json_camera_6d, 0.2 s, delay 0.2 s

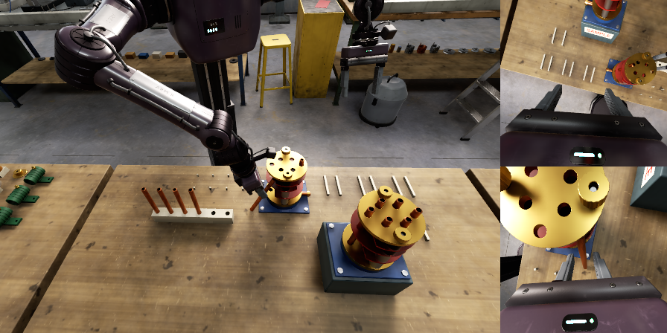R 37 73 766, 41 54 73, 22 72 -66, 36. L 321 -219 698, 9 90 42, -99 12 -5, 82. Base. Camera 736, -4 -67 -75
{"right": {"position": [0.037, 0.073, 0.766], "rotation": [0.887, -0.429, -0.171, 0.222, 0.721, -0.657], "gripper": 0.036}, "left": {"position": [0.321, -0.219, 0.698], "rotation": [0.097, 0.416, -0.904, -0.991, 0.122, -0.050], "gripper": 0.082}, "base": [0.000, 0.000, 0.000]}

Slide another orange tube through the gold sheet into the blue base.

{"right": {"position": [0.037, 0.082, 0.777], "rotation": [0.888, -0.428, -0.171, 0.221, 0.721, -0.656], "gripper": 0.036}, "left": {"position": [0.321, -0.219, 0.698], "rotation": [0.097, 0.416, -0.904, -0.991, 0.122, -0.050], "gripper": 0.082}, "base": [0.000, 0.000, 0.000]}
